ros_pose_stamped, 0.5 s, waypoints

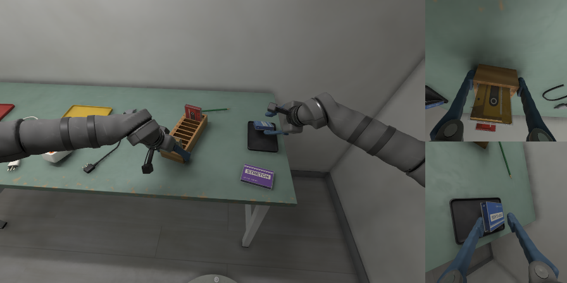R 666 -205 78, 58 29 -76, 80 -7 59, 55. L 549 161 36, 40 -14 -91, 34 94 0, 100. Camera 98 2 623, 65 2 -76, 3 -100 0
right_pose: {position: {x: 0.6661, y: -0.2051, z: 0.0783}, orientation: {x: 0.654, y: 0.672, z: 0.328, w: 0.115}}
right_gripper: {position: 0.0548}
left_pose: {position: {x: 0.5490, y: 0.1612, z: 0.0363}, orientation: {x: 0.166, y: 0.962, z: -0.038, w: 0.212}}
left_gripper: {position: 0.1004}

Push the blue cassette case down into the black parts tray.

right_pose: {position: {x: 0.6416, y: -0.2029, z: 0.0469}, orientation: {x: 0.655, y: 0.671, z: 0.328, w: 0.115}}
left_pose: {position: {x: 0.5492, y: 0.1611, z: 0.0363}, orientation: {x: 0.166, y: 0.962, z: -0.037, w: 0.212}}
left_gripper: {position: 0.0890}
